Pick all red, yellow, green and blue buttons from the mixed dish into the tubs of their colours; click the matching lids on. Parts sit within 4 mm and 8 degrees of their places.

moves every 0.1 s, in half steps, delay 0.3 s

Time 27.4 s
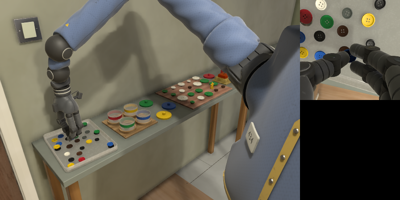C526 R415637458499600500582500443000t500488677i515509678m485511679e495488504

Rt500506497
R510488500
R525476504t500505498
R549468509500498500500
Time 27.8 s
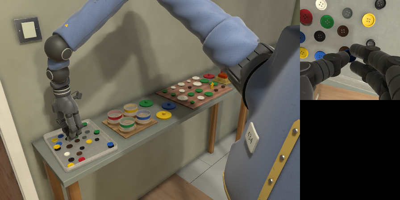C526 R414637458500600500582500443000t500488677i515509678m485511679e495488504

R574468515
R590476520m500495498
R598482522
R603488521502498499500
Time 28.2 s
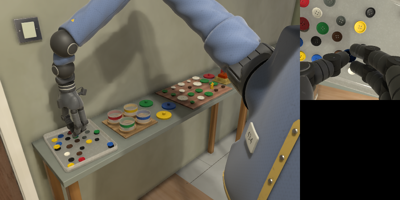C526 R421633460499600500582500443000t500488677i515509677m485511679e500486507

R603490521
R603490521500498497500
R604492522500498497500
R598494522
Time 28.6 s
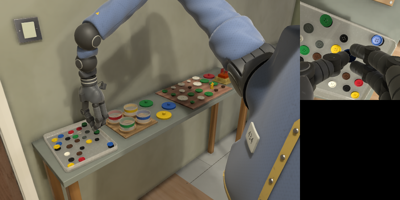C526 R444629465499600500583501444000t500488677i515509677m485511679e522487520

R589496519500498497500
R582496516
R579498519502498499500e574500515
R576498526502498499500e569454486
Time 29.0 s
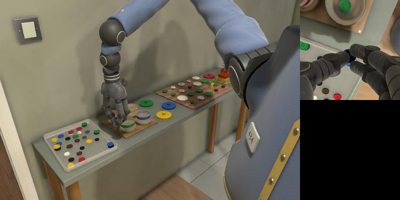C526 R464628470499600499583501445000t500488677i515509677m485511679e541492530

R570496538e571436472
R558496561e579462486
R543502585502498499500e578492502
R527510600e564502505
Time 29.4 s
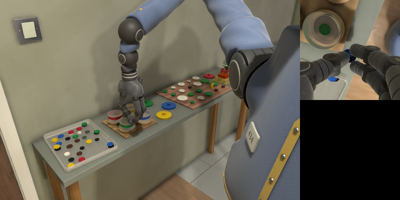C526 R479628476499600500584501446000t500488677i515509677m485511679e557486529

R514516596500498497500e540504503
R506520582
R503522560502498499500
R503524535
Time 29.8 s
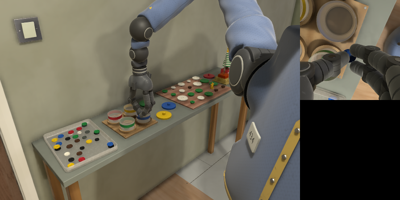C526 R486631495499600499585500447000t500488677i515509677m485511679e571485529

R503518518t500504498i500498499
Rt500500499i500502500m500500499
Rt500495499i500507500m500505499
Rt500493500i500510501m500508499
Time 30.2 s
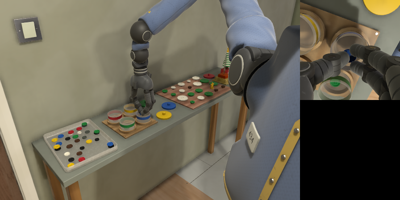C526 R486635504500600499585500447000t500488677i515509677m485511679e572487530

Rt500493501
hold
Rt500498500
hold
